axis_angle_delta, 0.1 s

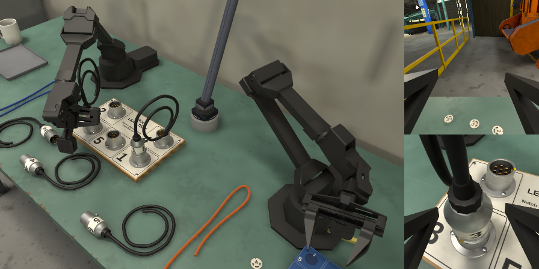R 317 -215 87, -62 -49 -61, -61 79 -2, 66. L 260 596 225, 95 29 -10, 27 -95 -19, 66. Camera 633 660 794, -50 -53 -68, -73 68 1

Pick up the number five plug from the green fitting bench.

right position: 1.0 0.7 0.5; rotation: 0.65 -0.75 0.12 3.4; gripper: 6.6
left position: 1.8 -1.8 -0.7; rotation: -0.32 0.40 -0.86 9.1
